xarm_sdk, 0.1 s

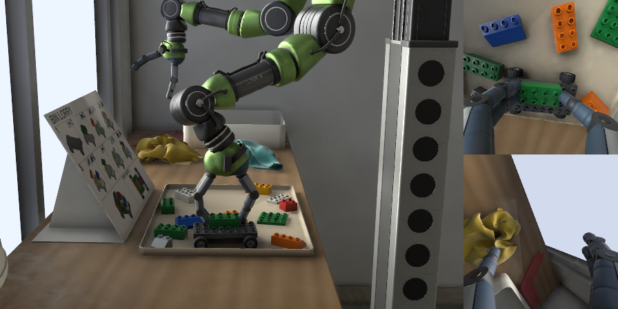R 624 -368 253, 58 -5 -81, 78 -25 57, 126, tips 0 -75 146, 12 74 147, -12 74 147. L 365 409 58, 2 0 -100, -100 -9 -2, 57, tips 0 36 144, 12 -38 146, -12 -38 146. Base. Camera 327 1616 453, 2 -98 -22, -100 -2 1
right.set_servo_cartesian([624.2, -368.2, 253.2, 144.7, -6.3, 76.6])
right.set_gripper_position(850)
right.move_thumb(0.0, -74.9, 145.6)
right.move_index(11.5, 73.7, 146.7)
right.move_middle(-11.5, 73.7, 146.7)
left.set_servo_cartesian([364.7, 408.6, 57.9, -178.8, -0.1, -85.0])
left.set_gripper_position(383)
left.move_thumb(0.0, 35.9, 144.0)
left.move_index(11.5, -38.0, 145.6)
left.move_middle(-11.5, -37.9, 146.0)
base.move(0.0, 0.0, 0.0)

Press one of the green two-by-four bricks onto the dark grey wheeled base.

right.set_servo_cartesian([623.8, -368.3, 253.3, 144.7, -6.4, 76.6])
right.move_index(11.5, 73.6, 146.8)
right.move_middle(-11.5, 73.6, 146.8)
left.set_servo_cartesian([363.5, 408.1, 57.1, -179.1, -0.1, -85.0])
left.set_gripper_position(285)
left.move_thumb(0.0, 2.6, 133.2)
left.move_index(11.5, -8.9, 138.7)
left.move_middle(-11.5, -7.8, 138.7)
base.move(-0.1, 0.1, 0.0)
